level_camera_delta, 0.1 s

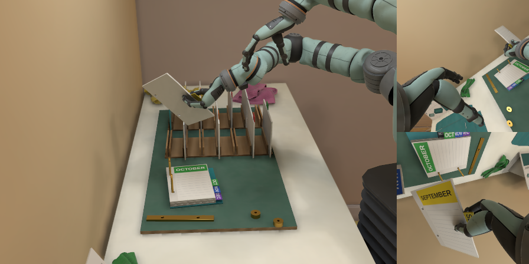R -47 518 1300, -86 13 50, -36 54 -76, 0, tips 13 35 104, 21 45 105, 5 44 105. L 148 356 1088, 0 100 0, 97 0 23, 81, tips 13 10 103, 18 -89 104, 3 -90 105. Base. Camera 800, -1 44 90, 100 3 0

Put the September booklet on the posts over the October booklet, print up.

R506506492513486501500t504536476i495482490m498482487 L500500500
